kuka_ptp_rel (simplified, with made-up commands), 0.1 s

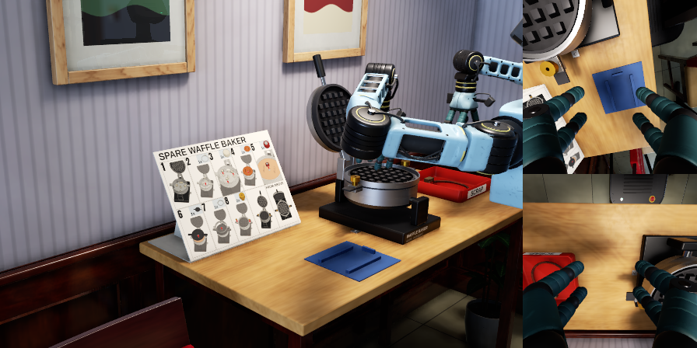R joints 114 64 -90 124 -69 102 152, 369 -219 262, 0 0 -100, -1 100 0, 60, tips 18 -38 131, 19 38 131, -19 38 131, -19 -38 131. L joints 99 54 -78 117 -76 104 -131, 401 185 249, 1 0 -100, -96 28 -1, 60, tips 19 38 131, 19 -38 131, -19 -38 131, -19 38 131. Torso joints 663. Base. Camera -490 1503 664, 68 -68 -28, -71 -71 1

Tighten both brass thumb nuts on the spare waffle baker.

R: GRIP(60.1)
L: PTP_REL {A1 0.33, A2 1.44, A3 0.47, A4 1.19, A5 0.77, A6 0.53, A7 1.59}
